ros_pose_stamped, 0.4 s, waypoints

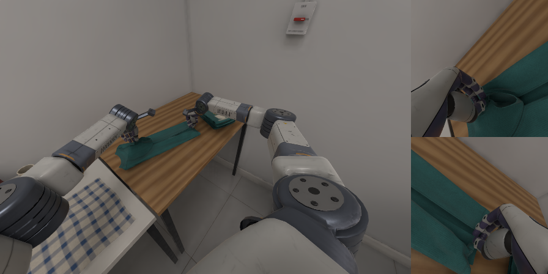R 670 -438 40, 2 0 -100, 100 -3 2, 0, tips 15 44 122, 21 58 125, 4 54 124, -12 52 122, -28 54 109. L 723 -136 76, 4 0 -100, -100 7 -4, 0, tips 16 -45 121, 21 -58 125, 4 -55 124, -12 -53 122, -28 -56 110. Base. Head -41 40. Camera 114 -56 523, 57 -50 -65, -66 -75 0
right_pose: {position: {x: 0.6698, y: -0.4378, z: 0.0397}, orientation: {x: 0.718, y: 0.696, z: 0.006, w: 0.006}}
right_gripper: {position: 0.0000}
right_thumb: {thumb_x: 0.0155, thumb_y: 0.0440, thumb_z: 0.1217}
right_index: {index_x: 0.0211, index_y: 0.0577, index_z: 0.1251}
right_middle: {middle_x: 0.0042, middle_y: 0.0544, middle_z: 0.1241}
right_ring: {ring_x: -0.0123, ring_y: 0.0517, ring_z: 0.1215}
right_little: {little_x: -0.0279, little_y: 0.0539, little_z: 0.1094}
left_pose: {position: {x: 0.7231, y: -0.1361, z: 0.0758}, orientation: {x: -0.682, y: 0.731, z: -0.015, w: 0.014}}
left_gripper: {position: 0.0000}
left_thumb: {thumb_x: 0.0155, thumb_y: -0.0451, thumb_z: 0.1211}
left_index: {index_x: 0.0211, index_y: -0.0584, index_z: 0.1250}
left_middle: {middle_x: 0.0040, middle_y: -0.0553, middle_z: 0.1238}
left_ring: {ring_x: -0.0121, ring_y: -0.0535, ring_z: 0.1215}
left_little: {little_x: -0.0275, little_y: -0.0561, little_z: 0.1096}
base: {forward: 0.0000, left: 0.0000, turn_left: 0.000}
head: {pan: -0.722, tilt: 0.701}

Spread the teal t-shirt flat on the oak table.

right_pose: {position: {x: 0.6763, y: -0.4384, z: 0.0321}, orientation: {x: 0.718, y: 0.696, z: 0.006, w: 0.008}}
right_gripper: {position: 0.0003}
right_thumb: {thumb_x: 0.0168, thumb_y: 0.0526, thumb_z: 0.1186}
right_index: {index_x: 0.0204, index_y: 0.0487, index_z: 0.1219}
right_middle: {middle_x: 0.0038, middle_y: 0.0530, middle_z: 0.1237}
right_ring: {ring_x: -0.0130, ring_y: 0.0518, ring_z: 0.1215}
left_pose: {position: {x: 0.7336, y: -0.1362, z: 0.0411}, orientation: {x: -0.682, y: 0.731, z: -0.015, w: 0.015}}
left_thumb: {thumb_x: 0.0170, thumb_y: -0.0527, thumb_z: 0.1181}
left_index: {index_x: 0.0209, index_y: -0.0509, index_z: 0.1226}
left_middle: {middle_x: 0.0040, middle_y: -0.0547, middle_z: 0.1235}
left_ring: {ring_x: -0.0121, ring_y: -0.0543, ring_z: 0.1216}
left_little: {little_x: -0.0274, little_y: -0.0561, little_z: 0.1096}
base: {forward: -0.0001, left: 0.0002, turn_left: 0.000}
